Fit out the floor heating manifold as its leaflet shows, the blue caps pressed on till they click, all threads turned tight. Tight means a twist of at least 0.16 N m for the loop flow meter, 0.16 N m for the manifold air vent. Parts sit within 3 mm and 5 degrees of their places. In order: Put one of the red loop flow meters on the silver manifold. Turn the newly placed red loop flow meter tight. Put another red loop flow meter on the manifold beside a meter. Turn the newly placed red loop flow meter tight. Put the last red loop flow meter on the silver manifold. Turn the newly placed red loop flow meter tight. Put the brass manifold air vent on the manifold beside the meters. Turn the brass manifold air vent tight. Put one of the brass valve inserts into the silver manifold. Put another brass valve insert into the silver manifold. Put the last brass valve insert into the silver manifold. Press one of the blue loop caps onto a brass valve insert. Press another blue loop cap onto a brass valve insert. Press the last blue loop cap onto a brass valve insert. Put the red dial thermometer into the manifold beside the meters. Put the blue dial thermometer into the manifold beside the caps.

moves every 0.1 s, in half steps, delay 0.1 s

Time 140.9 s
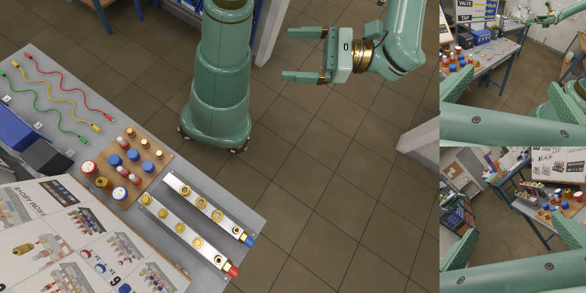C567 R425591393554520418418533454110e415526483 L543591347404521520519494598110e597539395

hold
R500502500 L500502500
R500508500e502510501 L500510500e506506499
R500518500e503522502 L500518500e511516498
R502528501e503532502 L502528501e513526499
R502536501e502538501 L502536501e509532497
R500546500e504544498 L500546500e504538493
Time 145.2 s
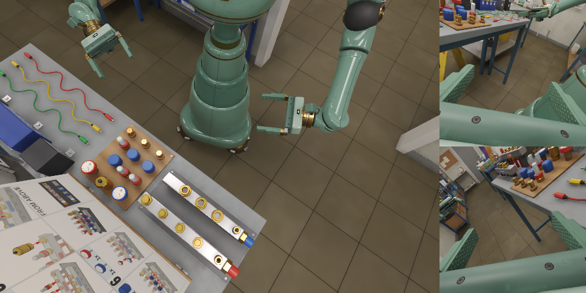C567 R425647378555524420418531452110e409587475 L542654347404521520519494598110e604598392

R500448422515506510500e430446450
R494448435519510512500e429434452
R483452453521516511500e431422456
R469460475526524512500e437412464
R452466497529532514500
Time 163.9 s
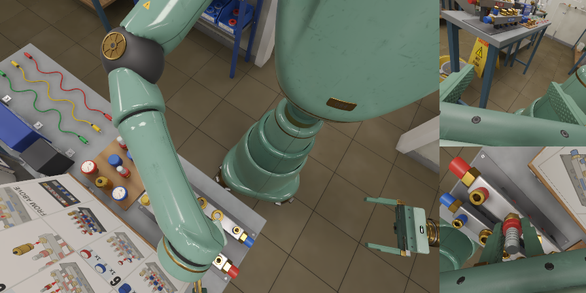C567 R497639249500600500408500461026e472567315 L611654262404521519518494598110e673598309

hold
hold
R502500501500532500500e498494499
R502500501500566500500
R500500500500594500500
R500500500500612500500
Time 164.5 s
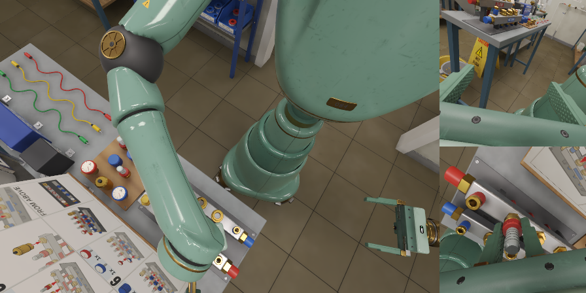C567 R497639249500600500400500491026e472566314 L611654262404521519518494598110e672598309

R500500500501620498500
R500500500501620498500
R500500500499620497500
R500500500498622499500
R500500500498622499500e497492498
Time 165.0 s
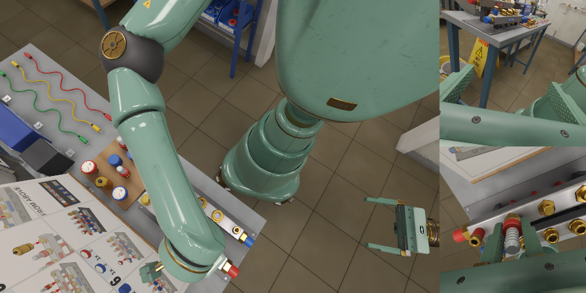C567 R497639249500600500446500584026e472566314 L611654262404521519518494598110e673598309

R499500502499622497500
R499500502499620497500
R499498502501620498500
R499498502500620500500
R498498503500620500500
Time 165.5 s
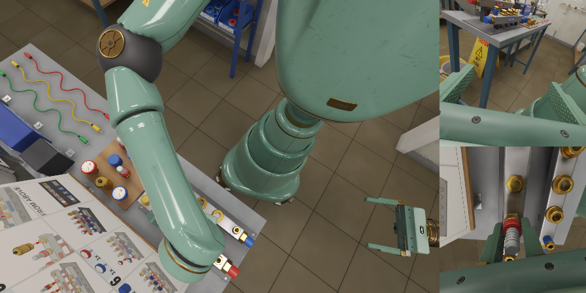C567 R497639249500600500541500591026e471565314 L611654262404521519518494598110e672598309

R498498503501620498500
R500498504501622498500
R500498504501622498500
R500498504499622497500
R501498506499620497500e496492500
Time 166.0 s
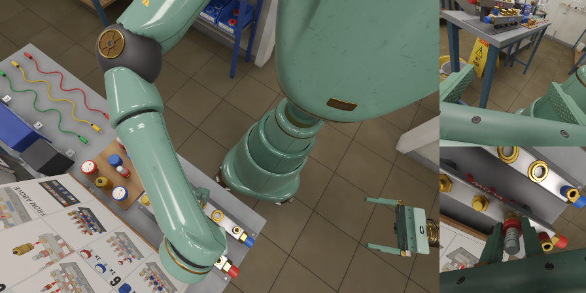C567 R497639248499600500600501493026e471564313 L611654262404521519518494598110e672598309

R502498504500620496500
R502498504500620496500
R502498504499620497500
R502498504499622497500
R503498502499616497500
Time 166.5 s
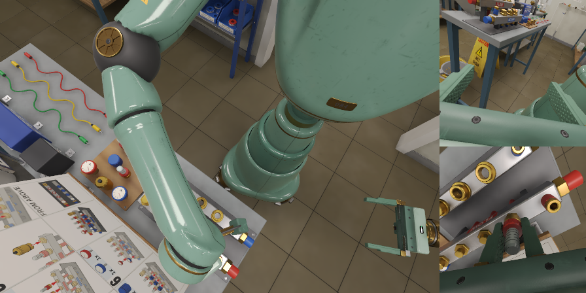C567 R497639249499600500549501413026e471563313 L611654262404521519518494598110e672598309

R503498502499586497500
R503498502498552499510
R503498502498524499500
R502498501498508499500
R500500500
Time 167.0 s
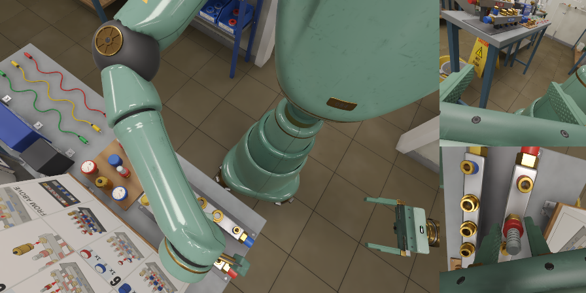C567 R497639249499600500483500401036e471563313 L611654262404521519518494598110e672598309

hold
hold
hold
R502500501500468500500
R500500500500434500500
R499498502500406500500
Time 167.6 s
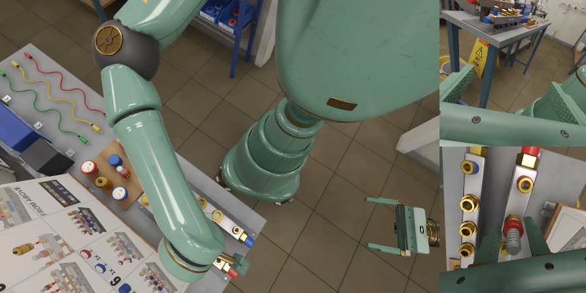C567 R497639249500600500499500400036e471563313 L611654262404521519518494598110e672598309

R499498502499388502500
R500498500499380502500e498498499
R500500500499380502500
R500500500501380503500
R502500501501378503500
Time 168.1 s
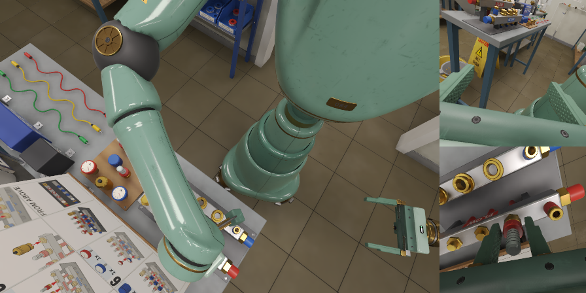C567 R497639249500600499579500438036e471563313 L611654262404521519518494598110e673599309

R500498500500378500500
R499498502500380500500
R499500502499380502500
R500500500499380502500
R502500501499378502500
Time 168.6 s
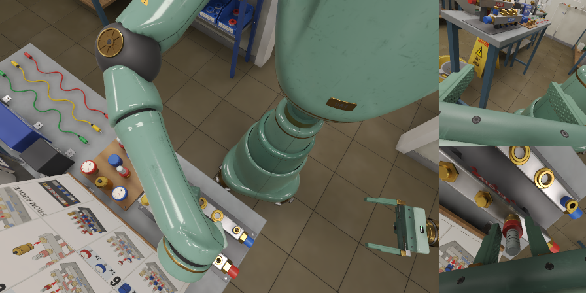C567 R497639249500600500585500552036e471565314 L611654262404521519518494598110e673598309

R502500501499378502500
R499498502499378502500
R500498500499380502500
R500500500501380503500e501496498
R500500500501380503500
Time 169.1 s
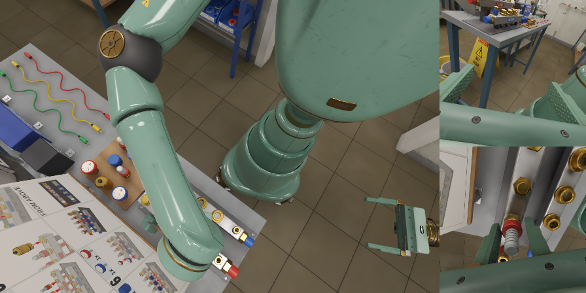C567 R497639249500600499502501600036e471566314 L611654262404521519518494598110e673598309

R500498500500380500500
R500500500500380500500
R499500502499378502500
R499500502499378502500
R499498502499380502500
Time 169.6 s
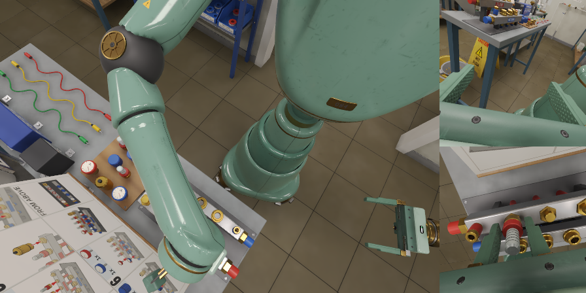C567 R497639249500600500412500547036e472566314 L611654262404521519518494598110e672598309

R500498500500386500500
R500500500500414500500
R502500501500448500464
R502500501500476500500
R502498501500492500500
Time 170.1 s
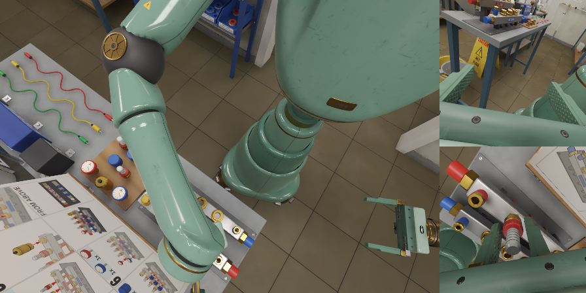C567 R497639249500600500407500464026e472567315 L611654262404521519518494598110e672598309

hold
hold
hold
R502498501500532500500
R502498501500566500500
R502498501500594500500
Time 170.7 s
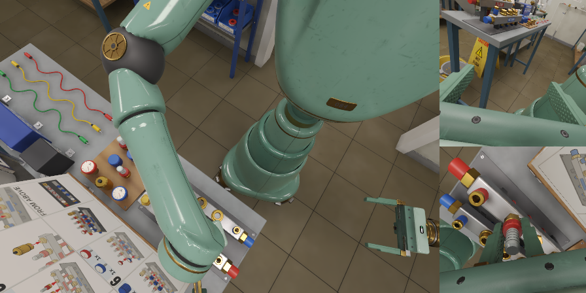C567 R497639249500600500405500468026e472567315 L611654262404521519518494598110e672598309

R502498501498612499500e497492498
R500498500499620497500
R500498500501620498500
R500498500501620498500
R500498500499622497500
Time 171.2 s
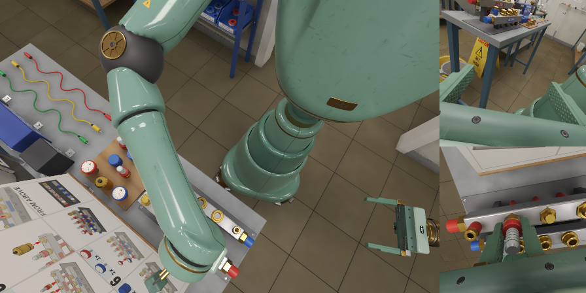C567 R497639249499600500421500561026e472566314 L611654262404521519518494598110e672598309

R499498502498622499500
R499498502498620499500
R499498502499620497500
R499498502499622497500
R499498502500622500500e497492498
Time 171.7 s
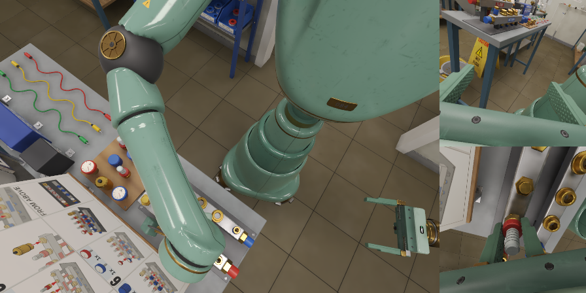C567 R497639249500600500531500595026e472565314 L611654262404521519518494598110e672598309

R501498503500620500500
R501498503501620498500
R501498503501620498500
R501498503501622498500
R501498503499622497500
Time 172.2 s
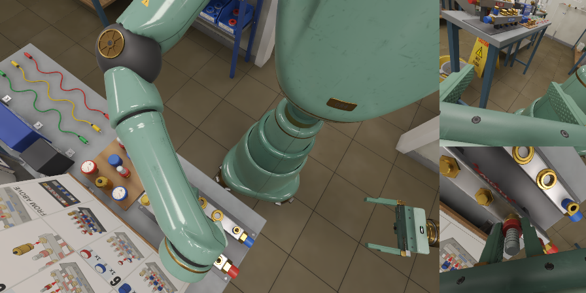C567 R497639248499600499596501526026e471564314 L611654262404521519518494598110e672598309

R501498503499622497500
R501498503500620496500
R501498503500620496500e497492498
R502498504499620497500
R502498504499622497500
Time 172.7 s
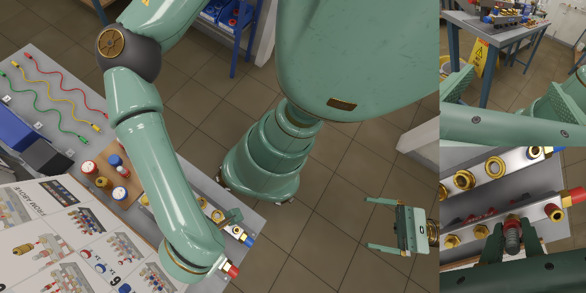C567 R497639249499600500558501419026e471563313 L611654262404521519518494598110e672598309

R502498501499616497500
R502498501498588499500
R502498501498554499510
R502498501498524499500
hold
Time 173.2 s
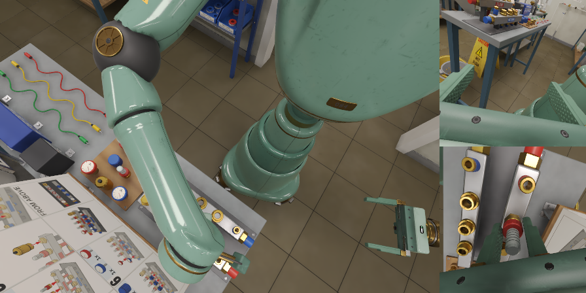C567 R497639249500600500486500401036e471563313 L611654262404521519518494598110e672598309

hold
R502500501500468500500
R502500501500436500500
R500500500499408502500
R499500502499392502500
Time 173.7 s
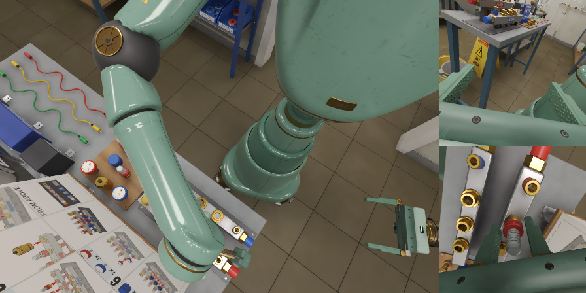C567 R497639249500600500513500401036e471563313 L611654262404521519518494598110e672598309

R499498502499384502500
R500498500499382502500
R500498500501382503500
R500500500502382501500
R500500500500384500500e501498498
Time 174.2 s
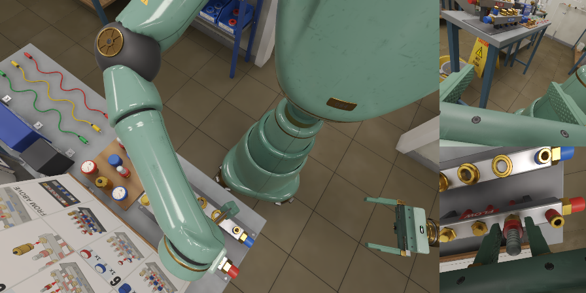C567 R497639249500600500593500463036e471564314 L611654262404521519518494598110e672598309

R502500501499382502500
R499498502499382502500
R499500502501384503500
R500500500499384502500
R502500501500382500500
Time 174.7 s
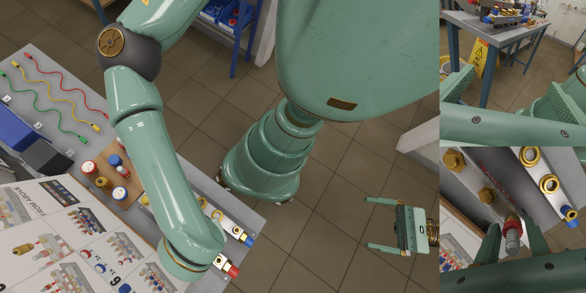C567 R497639249500600500577501564036e471565314 L611654262404521519518494598110e672598309

R499498502500382500500
R500498500499382502500
R500500500499382502500
R502500501499382502500
R500500500499384502500
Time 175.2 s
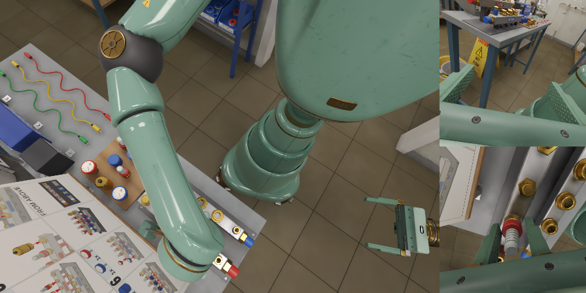C567 R497639249500600500480500598036e472566314 L611654262404521519518494598110e672598309

R499498502499388502500
R499498502499416502500
R500500500500448500464
R500500500500476500500
hold
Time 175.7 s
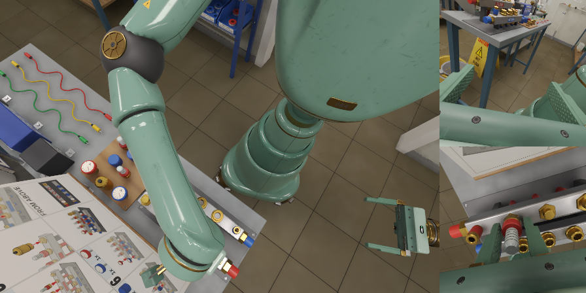C567 R497639249500600500420500559026e472566314 L611654262404521519518494598110e672598309

hold
hold
hold
R500500500500530500500
R500500500500564500500e498492496
R500500500500590500500
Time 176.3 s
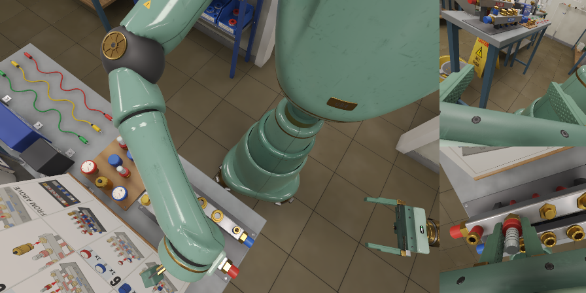C567 R497639249500600500427500568026e472566315 L611654262404521519518494598110e672598309

R499500502501604498500
R499500502501610498500
R499500502501612498500
R499500502500614500500
R499500502501614498500
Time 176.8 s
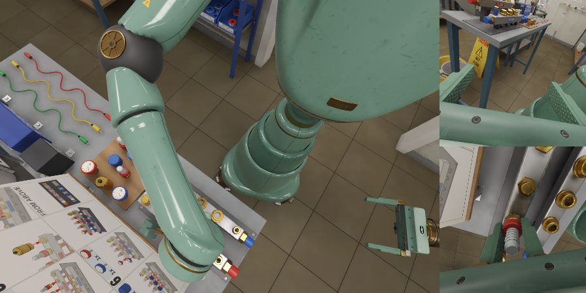C567 R497639249500600500514500599026e472565314 L611654262404521519518494598110e672598309

R499500502501612498500
R499500502501612498500
R501500503501612498500
R500500504501614498500
R500500504501614498500e497492498
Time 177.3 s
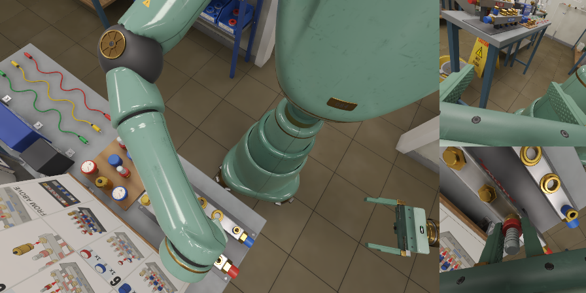C567 R497639248499600499592501539026e472565314 L611654262404521519518494598110e672598309

R501500503499614497500
R501500503500614496500
R501500503500614496500
R502500504499612497500
R502500504499614497500
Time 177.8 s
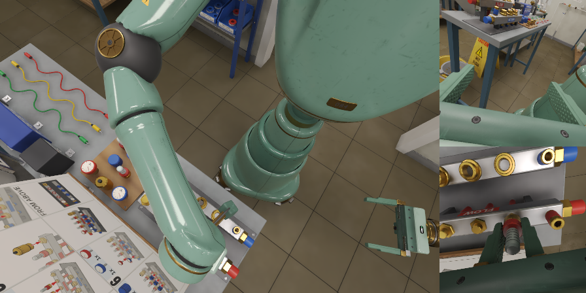C567 R497639248499600500580501440026e471564313 L611654262404521519518494598110e672598309

R502500504499614497500
R502500501499610497500
R497500501500584500500
R497500501500554500500
R499500502500526500500
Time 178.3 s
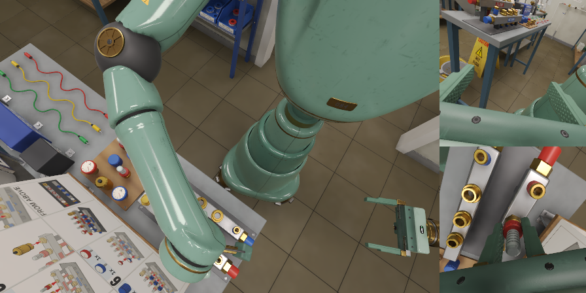C567 R497639249500600500506500400027e471563313 L611654262404521519518494598110e673598309

hold
hold
R499500502500502500510
hold
hold
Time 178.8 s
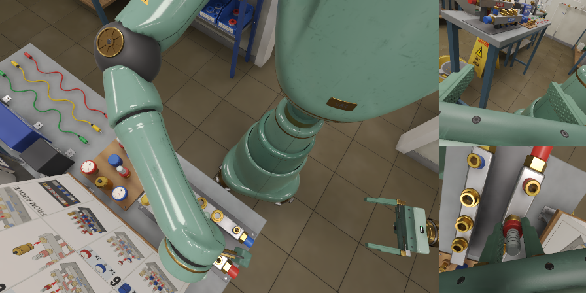C567 R497640249500600500499500400036e471563313 L611654262404521519518494598110e672598309

hold
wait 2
R502480501
R502458501e487474499
R499428502500494500500e476458501
R490414508500480500503
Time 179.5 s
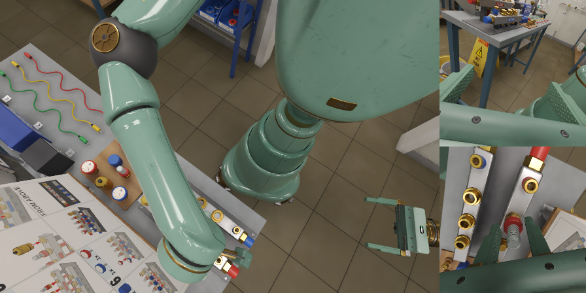C567 R497634249500600500499500400036e468559313 L611654262404521519518494598110e672598309

R462440533500442500500
R432480558500404500500
R414510571502382501500
R411522571502378501504
R416528572501380503500
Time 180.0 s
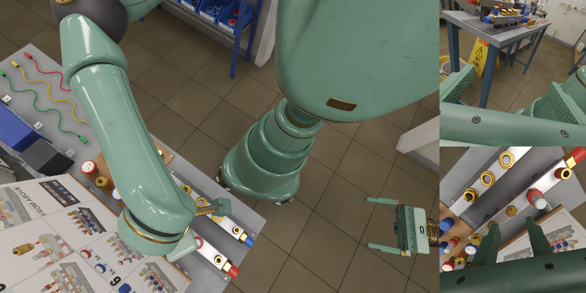C567 R483625261500600499566499425043e456555329 L611654262404521519518494598110e673599309

R417532570501382503500
R417534570501380503500
R415536569501380503500
R417538570501378503500
R419540567501378503500
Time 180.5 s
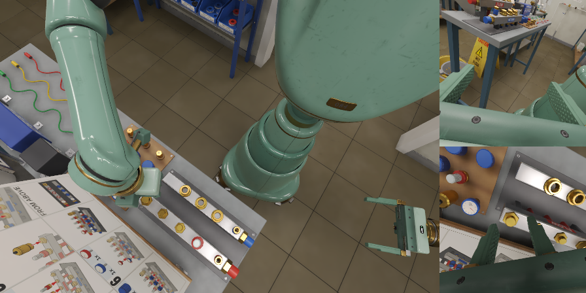C567 R463633277500600500599500512043e450555345 L611654262404521519518494598110e673599309

R420542565501380503500
R425544561501386503500
R441542550501404503500
R458536535499428502500
R475528520499452502500
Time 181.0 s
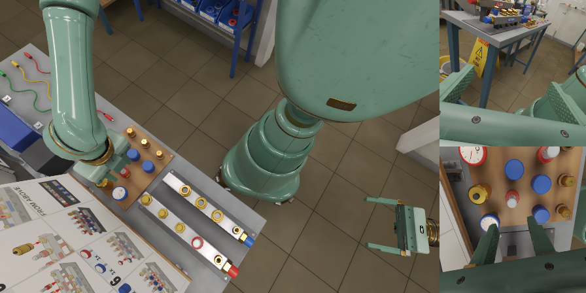C567 R444645293500600500541500591043e448554356 L611654262404521519518494598110e673599309

R489520510500472500500
R498510503502486501500
hold
hold
hold
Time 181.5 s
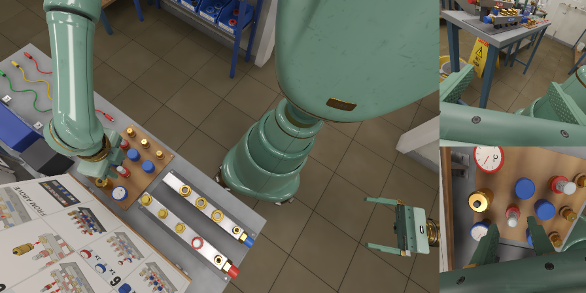C567 R441649296500600500517500599043e449556357 L611654262404521519518494598110e673599309

hold
R500518500
R500540500
R502556501
R500558500
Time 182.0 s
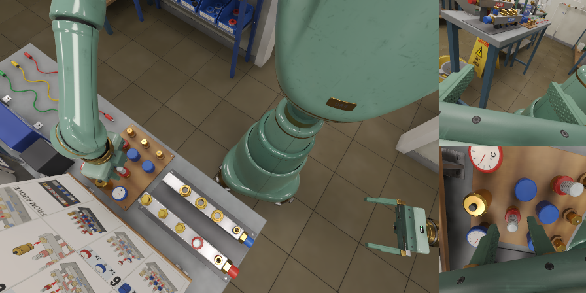C567 R441655296500600500517500598043e450558355 L611654262404521519518494598110e673599309

R500550500
R500536500
R499518502
hold
hold
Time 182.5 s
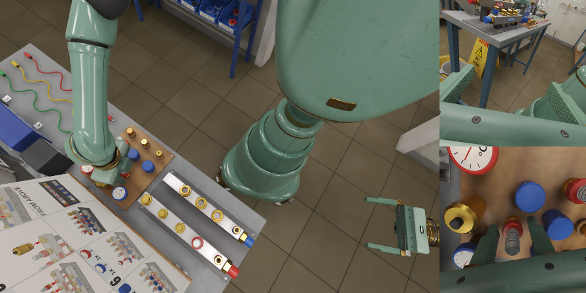C567 R441665296500600500517500598043e453565352 L611654262404521519518494598110e673599309

R502500501498500499460
R502500501498500499460
R500498500500500500469
hold
hold
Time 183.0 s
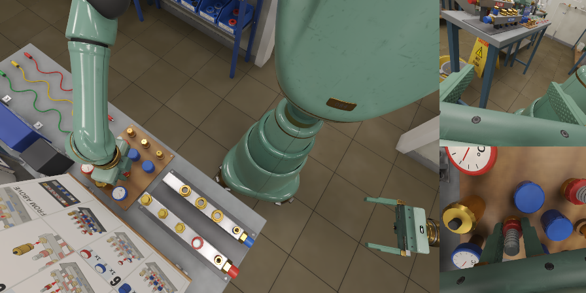C567 R441665296500600500517500598026e453565352 L611654262404521519518494598110e673599309

hold
R500480500e492482502
R503458499500494500500
R513432491500466500500
R525416483500434500500
R537412472500416500500
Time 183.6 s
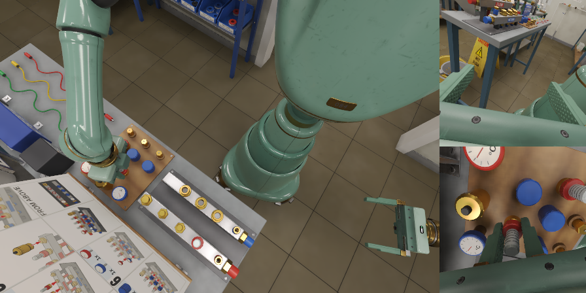C567 R442654295500600499501501600026e450557355 L611654262404521519518494598110e673598309

R551420461502412501500
R561432453502412501500
R568438449502410501500
R572448447501410498500
R574456443501412498500
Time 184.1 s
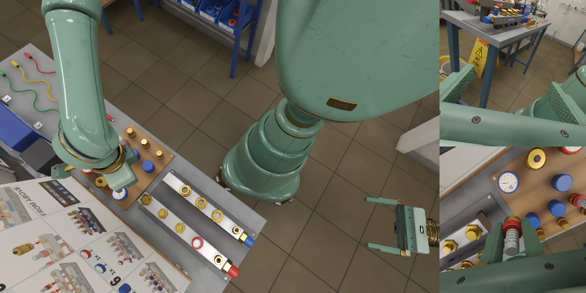C567 R455637285499600500434500575026e449554352 L611654262404521519518494598110e673598309

R577466440500414500500
R579476439499414502500
R578490441500416500500
R572502447500422500500
R555512459500438500500e527516451
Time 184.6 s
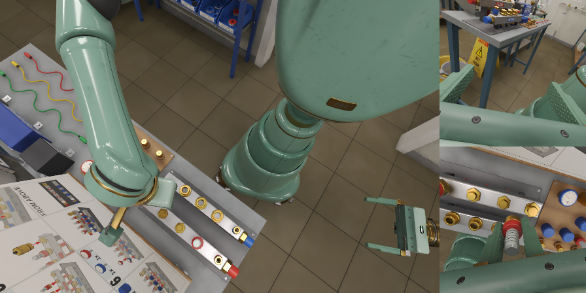C567 R477629268500600500400500498026e456560334 L611654262404521519518494598110e673598309

R536518473499458502500
R519518486497472501500
R508514495498484499500
R503508499500492500500
hold
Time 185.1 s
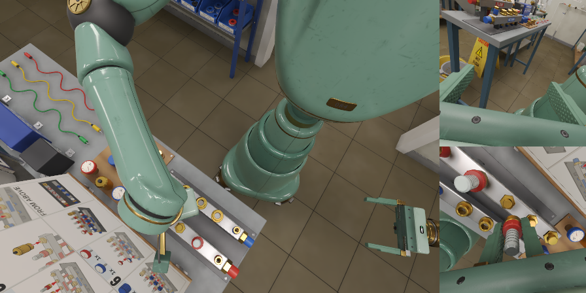C567 R484633263500600500405500468026e459562329 L611654262404521519518494598110e673599309

R499500502500500500500
R499498502
R501498498
R508498484
R514500471
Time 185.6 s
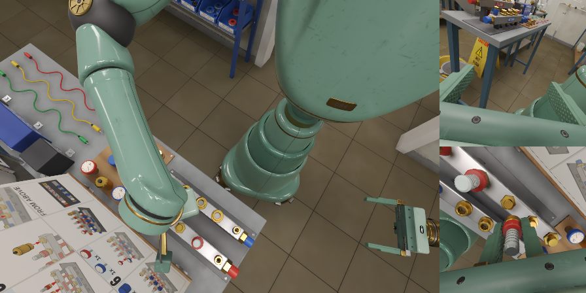C567 R484634263500600500406500467026e459563329 L611654262404521519518494598110e673599309

R514510471
R507520481
R503524492
R501520498
R499512502
